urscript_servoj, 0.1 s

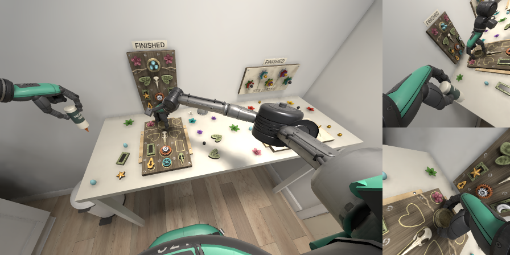R joints 73 18 -81 72 55 -52 29, 601 23 37, -2 1 -100, 87 50 -1, 51, tips 14 13 125, 24 77 126, 6 79 125, -10 41 61, -21 40 55. L joints 54 70 -39 95 98 -60 -26, 544 320 205, 14 -12 -98, -75 64 -19, 28, tips 16 -25 124, 24 -68 125, 6 -68 125, -10 -43 56, -22 -42 51. Torso joints 301. Base. Head -12 42. Camera 112 -17 498, 68 -15 -72, -21 -98 1
servoj([1.2822, 0.3222, -1.4172, 1.2493, 0.9647, -0.9122, 0.4988]) # right
rq_move(121) # right
set_thumb([0.014, 0.013, 0.125]) # right
set_index([0.024, 0.077, 0.126]) # right
set_middle([0.006, 0.079, 0.125]) # right
set_ring([-0.010, 0.041, 0.061]) # right
set_little([-0.021, 0.040, 0.055]) # right
servoj([0.9424, 1.2234, -0.6748, 1.6568, 1.7021, -1.0463, -0.4486]) # left
rq_move(181) # left
set_thumb([0.016, -0.025, 0.124]) # left
set_index([0.024, -0.068, 0.125]) # left
set_middle([0.006, -0.068, 0.125]) # left
set_ring([-0.010, -0.043, 0.056]) # left
set_little([-0.022, -0.042, 0.051]) # left
set_torso([0.301])
set_base([0.000, 0.000, 0.0000])
set_head([-0.2097, 0.7356])

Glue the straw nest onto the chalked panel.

servoj([1.2755, 0.3212, -1.4195, 1.2466, 0.9573, -0.9043, 0.5015]) # right
rq_move(159) # right
set_thumb([0.014, 0.015, 0.125]) # right
set_index([0.024, 0.076, 0.125]) # right
set_middle([0.006, 0.078, 0.125]) # right
set_ring([-0.010, 0.041, 0.060]) # right
rq_move(221) # left
set_thumb([0.015, -0.034, 0.122]) # left
set_index([0.023, -0.065, 0.125]) # left
set_middle([0.006, -0.064, 0.124]) # left
set_ring([-0.010, -0.043, 0.055]) # left
set_little([-0.021, -0.041, 0.052]) # left
set_base([0.000, 0.000, -0.0003])
set_head([-0.2096, 0.7338])
